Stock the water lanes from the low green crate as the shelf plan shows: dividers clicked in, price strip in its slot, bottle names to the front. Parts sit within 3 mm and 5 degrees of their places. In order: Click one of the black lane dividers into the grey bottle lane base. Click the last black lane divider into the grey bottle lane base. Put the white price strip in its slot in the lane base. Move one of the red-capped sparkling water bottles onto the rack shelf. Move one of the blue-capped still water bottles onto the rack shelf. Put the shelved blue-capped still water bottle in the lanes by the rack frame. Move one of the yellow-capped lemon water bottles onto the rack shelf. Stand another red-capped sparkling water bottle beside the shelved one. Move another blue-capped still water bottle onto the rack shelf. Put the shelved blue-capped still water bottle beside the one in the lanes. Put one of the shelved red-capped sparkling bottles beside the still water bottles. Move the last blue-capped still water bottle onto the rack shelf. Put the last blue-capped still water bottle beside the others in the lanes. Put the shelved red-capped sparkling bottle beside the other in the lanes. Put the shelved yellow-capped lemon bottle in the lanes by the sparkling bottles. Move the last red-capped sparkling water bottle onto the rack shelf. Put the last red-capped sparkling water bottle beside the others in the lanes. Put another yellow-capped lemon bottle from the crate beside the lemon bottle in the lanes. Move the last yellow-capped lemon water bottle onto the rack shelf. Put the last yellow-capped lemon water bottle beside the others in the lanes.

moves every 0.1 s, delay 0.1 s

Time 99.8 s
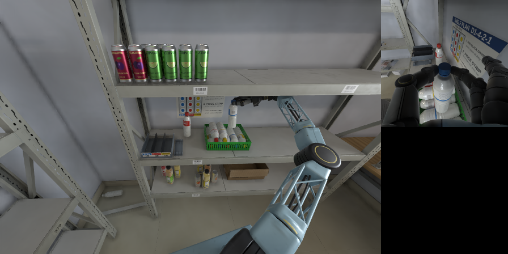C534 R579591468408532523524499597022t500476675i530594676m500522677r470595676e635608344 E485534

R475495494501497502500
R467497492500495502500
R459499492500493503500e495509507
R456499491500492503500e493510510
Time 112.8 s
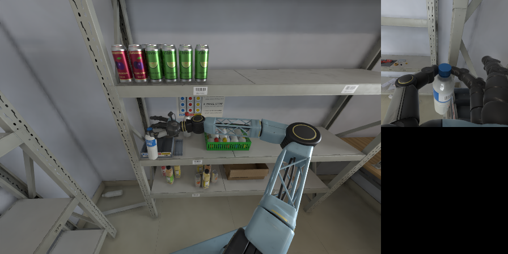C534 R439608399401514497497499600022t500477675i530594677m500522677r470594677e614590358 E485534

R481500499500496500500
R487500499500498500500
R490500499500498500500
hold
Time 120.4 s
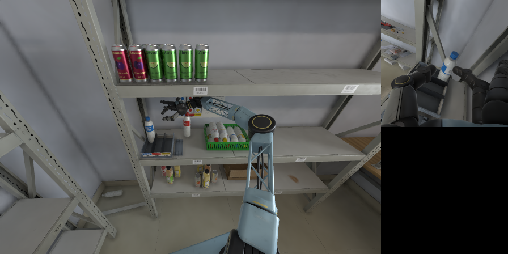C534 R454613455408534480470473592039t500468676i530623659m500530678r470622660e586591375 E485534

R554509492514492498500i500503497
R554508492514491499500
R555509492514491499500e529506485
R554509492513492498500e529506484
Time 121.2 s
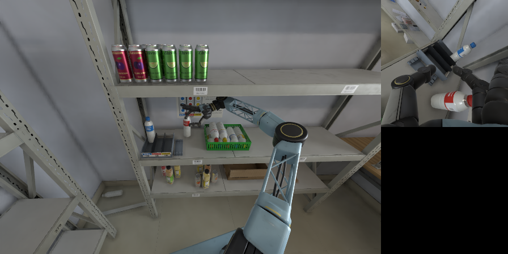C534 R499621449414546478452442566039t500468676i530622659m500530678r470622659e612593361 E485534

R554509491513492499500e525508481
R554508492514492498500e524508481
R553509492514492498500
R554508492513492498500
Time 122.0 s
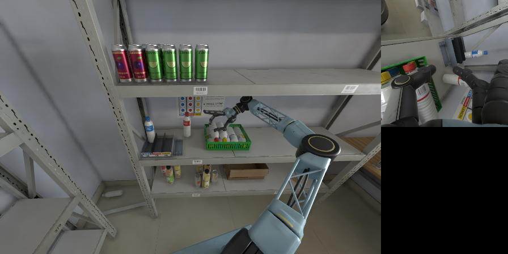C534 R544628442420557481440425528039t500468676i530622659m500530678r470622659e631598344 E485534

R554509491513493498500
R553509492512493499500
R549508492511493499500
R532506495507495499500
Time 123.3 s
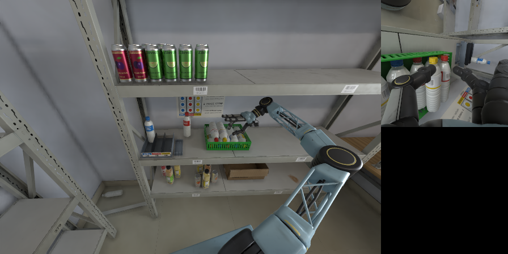C534 R574633437424563485436423500039t500468676i530622659m500530678r470622659e641603333 E485534

hold
R497512499e503509499
R493525499e504515500
R491533499r500503497e504517501
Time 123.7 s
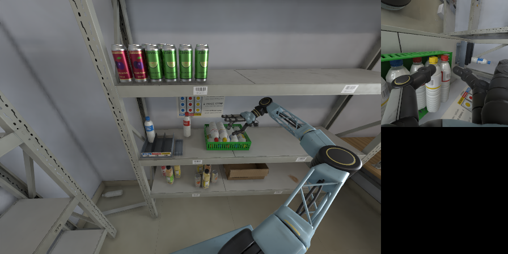C534 R574635437424564485436423500039t500468676i530622659m500530678r470622659e641604333 E485534

R490531500e503515501
R489527499501499500500r500504496e502513502
R489524499e501511503
R489518499e500507503
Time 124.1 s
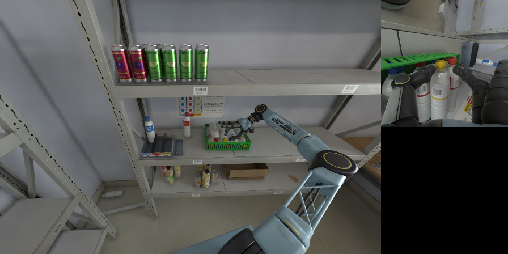C534 R570648437424563485436423500039t500468676i530622659m500530678r470621660e643611334 E485534

R489512499e500505502
R493506500e500503501
Re500501501
hold
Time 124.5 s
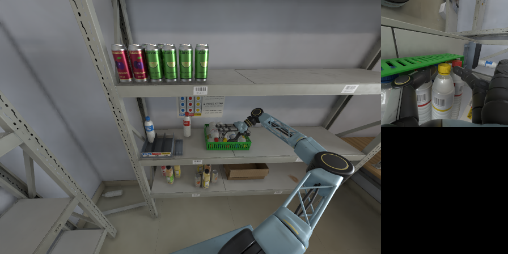C534 R566653437424563485436423499039t500468676i530622659m500530678r470621660e643613334 E485534

Rt500502500i500502498m500498500r500503497
Rt500505500m500495500
Rt500509500m500491500
Rt500511500i500503497m500489500
Rt500503499i500503497m500495499
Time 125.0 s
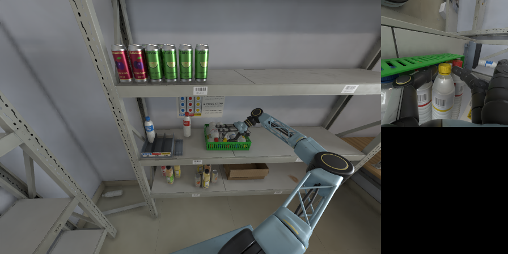C534 R566654437424563485436423499032t500471676i530621660m500526678r470621661e643613334 E485534

Rt500511496i500501499m500481493r500501499
Rt500521490i500498502m500465482r500498501
Rt500529486i500494505m500456475r500495504
R500498499499501500500i500492506r500494505
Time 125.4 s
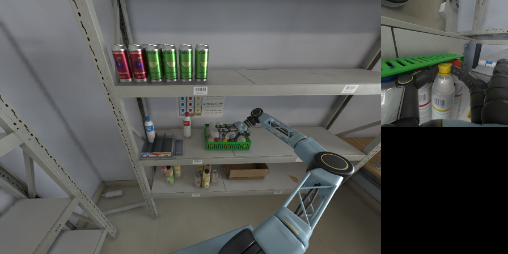C534 R566654437424563485436423499023t500476675i530619662m500522677r470617664e643613334 E485534

R500488499498506501500t500529487i500492506m500456476r500495504
R501476498497511502500i500493505r500496502
R502470497497515504500i500494504
R502471497498517506500r500498501e516493469
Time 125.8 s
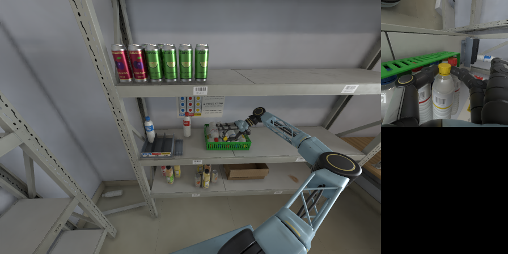C534 R566648437422562491438422508022t500476675i530610669m500522677r470608670e644610331 E485534

R501473497498519506500e517494466
R501474497498519505500i500497502
R500473498496517505500
R501475501493515506500
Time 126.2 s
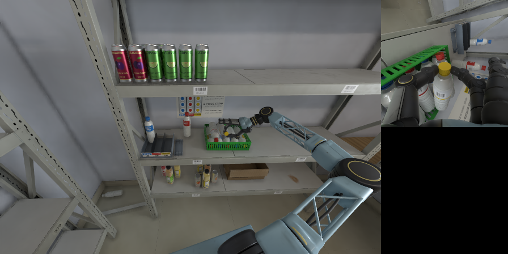C534 R566637436418556510447419525022t500476675i530606671m500522677r470604673e650606319 E485534

R502475507488511507500
R501475510485507508500
R500476512484506509500
R500478510484506509500
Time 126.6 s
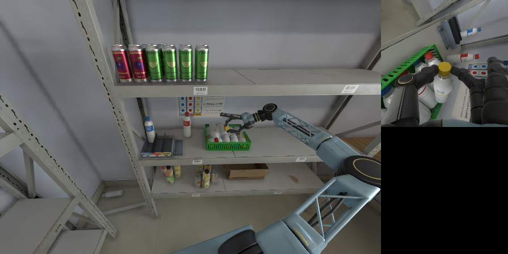C534 R566628438415551513459420544022t500476675i530605672m500522677r470603673e649600317 E485534

R501478510484506508500
R500480513484507507500
R500482516484507507500
R499483518484508507500
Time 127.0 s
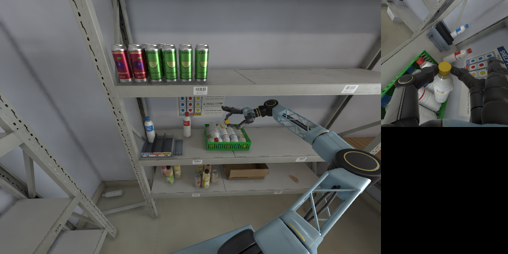C534 R566619444410543509474430567022t500476675i530605672m500522677r470603673e646597322 E485534

R500484522483508506500
R499485524483508505500
R499486528483508504500e483496525
R499488531483507503500
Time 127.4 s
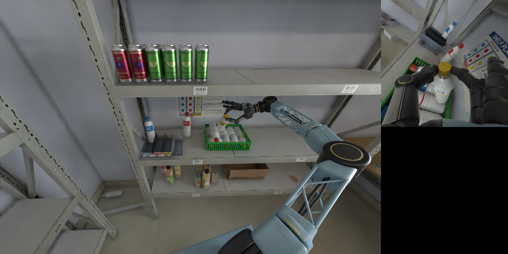C534 R566612453407537509487447584022t500476675i530605672m500522677r470603673e640595330 E485534

R500489534482506502500
R499490534482506501500
R498493534483506501500
R499495532484505500500
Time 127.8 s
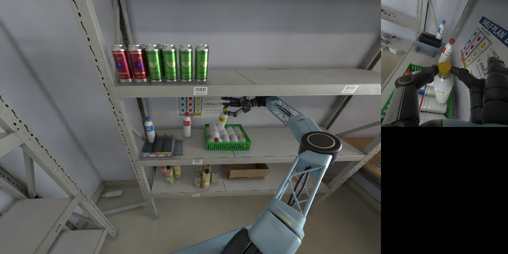C534 R566608467407536508496470595022t500476675i530605672m500522677r470603673e630594344 E485534

R499497530485505500500
R498498527486504500500
R499499523488504500500
R498499520490503499500
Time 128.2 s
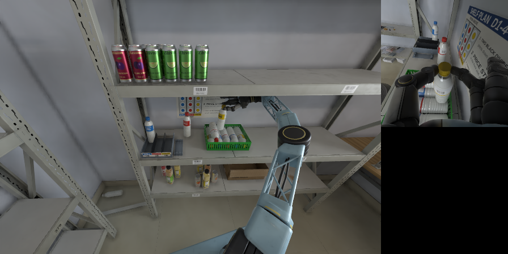C534 R566606478407536505502491600022t500476675i530605672m500522677r470603673e615596360 E485534

R498499511494502499500
hold
R501500500
hold
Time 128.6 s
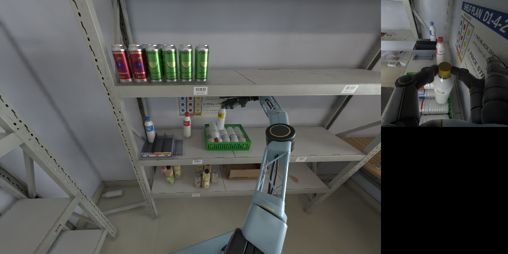C534 R565606482407537505505499600022t500476675i530604673m500522677r470603673e605598368 E485534

hold
hold
hold
Re502507500
hold
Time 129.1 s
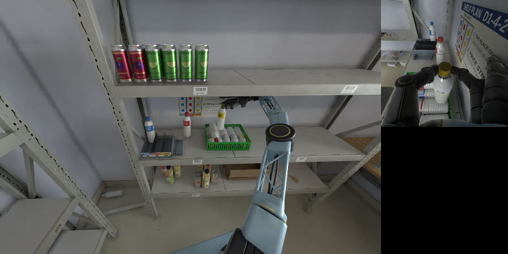C534 R565606483407537505505499600022t500476675i530603673m500522677r470603673e605598368 E485534

R500500500e503510501
Re502510501
hold
Re501508501
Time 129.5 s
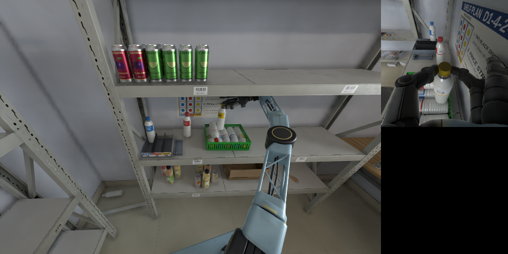C534 R566606483407537505505498600022t500476675i530604673m500522677r470603673e607602368 E485534

hold
hold
hold
hold
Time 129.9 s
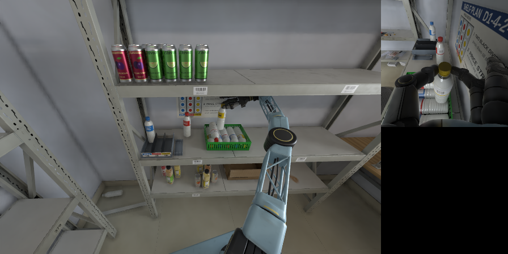C534 R566606483407537505505498600022t500476675i530604673m500522677r470603673e607604368 E485534

R499497500500501500500
R500494500500502500500
R500490499500504501500
R501486499500505502500
